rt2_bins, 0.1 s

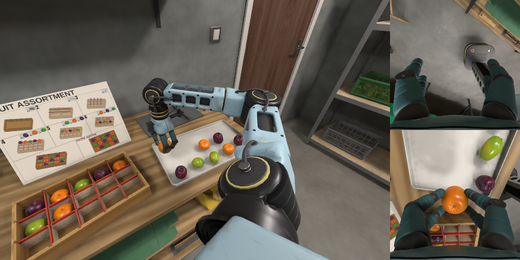R 413 -441 118, 0 -1 -100, -91 41 0, 32, tips 19 -25 130, 19 24 130, -19 25 131, -19 -27 131. L 321 384 297, 0 0 -100, 0 -100 0, 112, tips 19 66 131, 19 -66 131, -19 -66 131, -19 66 131. Base. Head -62 38. Camera 92 -77 556, 37 -70 -61, -89 -46 0

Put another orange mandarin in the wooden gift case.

0 136 144 128 128 128 131 214 128 128 128 128 128 128 128 128 128 128 128 128 128 128 128 128 128 128 0 128 128 128 128 128 128 128 128 128 128 128 128 128 128 128 128 128
